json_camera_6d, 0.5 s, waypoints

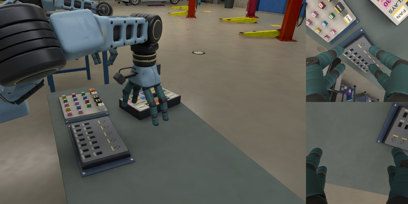R -25 21 672, -2 89 46, -68 -35 64, 112, tips 19 -66 131, 19 66 131, -19 66 131, -19 -66 131. L -224 -184 1099, -7 96 26, 97 13 -20, 41, tips 19 28 131, 19 -30 132, -19 -30 132, -19 30 132. Base. Camera 599, 2 -89 -46
{"right": {"position": [-0.025, 0.021, 0.672], "rotation": [-0.730, 0.296, -0.615, -0.683, -0.347, 0.643], "gripper": 0.112, "thumb": [0.019, -0.066, 0.131], "index": [0.019, 0.066, 0.131], "middle": [-0.019, 0.066, 0.131], "ring": [-0.019, -0.066, 0.131]}, "left": {"position": [-0.224, -0.184, 1.099], "rotation": [0.228, -0.236, 0.945, 0.971, 0.126, -0.203], "gripper": 0.041, "thumb": [0.019, 0.028, 0.131], "index": [0.019, -0.030, 0.132], "middle": [-0.019, -0.030, 0.132], "ring": [-0.019, 0.030, 0.132]}, "base": [0.000, 0.000, 0.000]}

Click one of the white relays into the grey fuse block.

{"right": {"position": [-0.025, 0.020, 0.673], "rotation": [-0.730, 0.297, -0.615, -0.683, -0.346, 0.644], "gripper": 0.112, "thumb": [0.019, -0.066, 0.131], "index": [0.019, 0.066, 0.131], "middle": [-0.019, 0.066, 0.131], "ring": [-0.019, -0.066, 0.131]}, "left": {"position": [-0.301, -0.118, 1.218], "rotation": [-0.325, -0.023, 0.946, 0.937, -0.143, 0.318], "gripper": 0.036, "thumb": [0.019, 0.026, 0.131], "index": [0.019, -0.026, 0.131], "middle": [-0.019, -0.026, 0.131], "ring": [-0.019, 0.026, 0.131]}, "base": [0.000, 0.000, 0.000]}
